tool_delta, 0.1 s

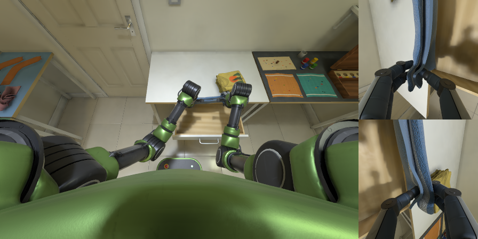R 307 707 474, -3 75 66, -3 -66 75, 0, tips 0 -2 144, 12 15 147, -12 16 146. L 72 705 473, 8 75 65, -9 66 -75, 3, tips 0 5 145, 12 -15 147, -12 -14 147. Base. Head 0 66. Camera 1602, 0 91 40, 100 0 0

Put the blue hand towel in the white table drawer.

R491487513503499500499t500522486i500477490m500479491 L509513514497500500498t500487493i500513495m500512495
